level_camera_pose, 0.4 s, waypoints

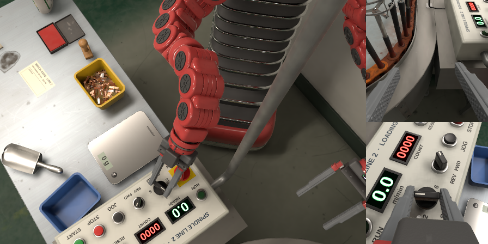R -54 904 155, -38 75 -54, -79 4 61, 36. L 301 843 95, -69 56 -46, -60 -10 79, 80. Camera 1169, 0 94 34, 100 0 0
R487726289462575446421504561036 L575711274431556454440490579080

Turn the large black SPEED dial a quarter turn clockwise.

R487726289451575457442508581000 L575711274430556454440490580080
